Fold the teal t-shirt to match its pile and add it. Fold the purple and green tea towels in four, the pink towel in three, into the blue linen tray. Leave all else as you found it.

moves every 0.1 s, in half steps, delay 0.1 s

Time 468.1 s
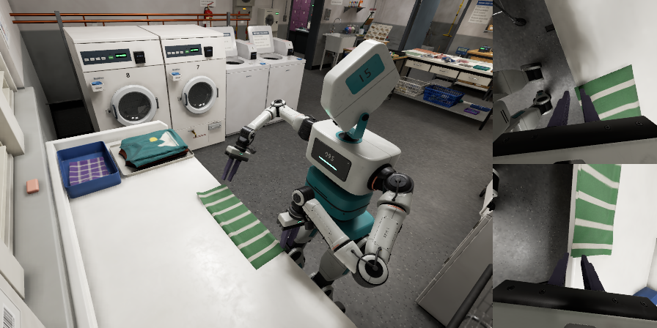C534 R486713518465586463425451455031e554645602 L555719422492600499409492459026e604672365

R495468495507524477500 L511480510501514492500e482476501
R493468495505526477505 L509474507501514492504e480460495
R491474495505528477500 L508472503501514492500e483458494
R491480493507530479500 L504472503501516494500e484462496
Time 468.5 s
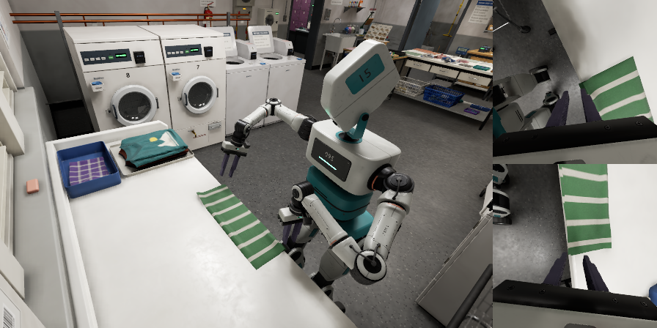C534 R485706517474593473411466469041e546641598 L557714424498600500405498469030e600667365

R489488490506532483500 L498474500501522496500e489460492
R487492490506532487504 L496476497500528498504e491456493
R487494490506534489500 L495478495500530500500e495454491
R485494490506534489500 L491480493500532500500e497456492
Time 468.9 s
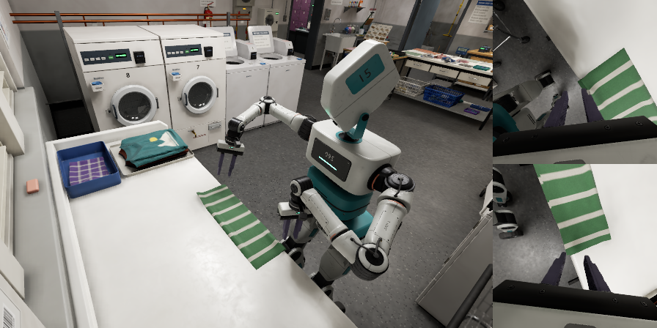C534 R482703515481597482403479490045e536637592 L557708424500600500401500486034e598658363

R484494488506534489500 L486478488500532500500e497464495
R482496485506534489505 L482478485500530500500e501468492
R480496483506534489500 L480480483500530500500e498472498
R480498481504534488500 L476480481500530500504
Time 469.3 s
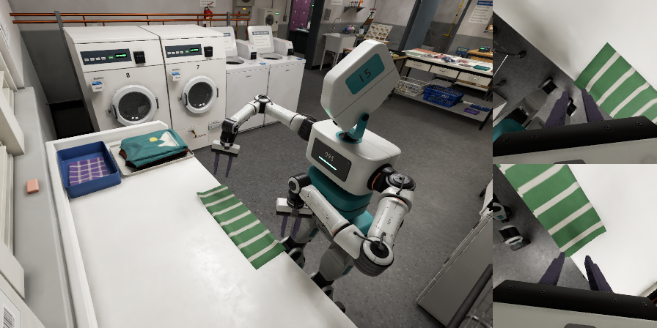C534 R479702512487599491402488515050e528633584 L554704421500600500400500510034e597650362

R478498481506534489500 L473480478500530500500
R476498481506534489504 L469480476500530500506
R475498478506534489500 L467480473500532500500
R472500480505532491500 L465482473500530500500e496478501
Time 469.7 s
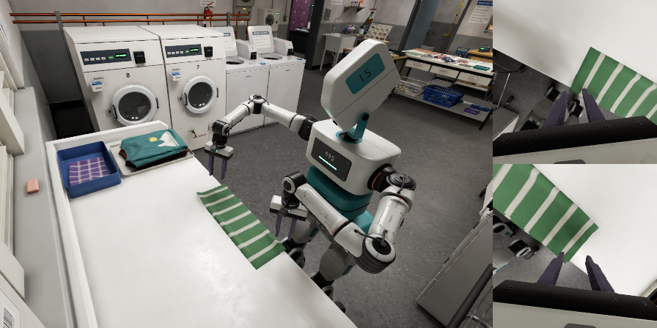C534 R474702508494600497409496540054e520629573 L548699416500600500405500533040e597646361

R478500483503526492500 L469484476500524500500e496478501
R486500488503518494500 L476490481500518500500e500488498
R491500495502510498500 L489494490500510502500
R496498497500504500500
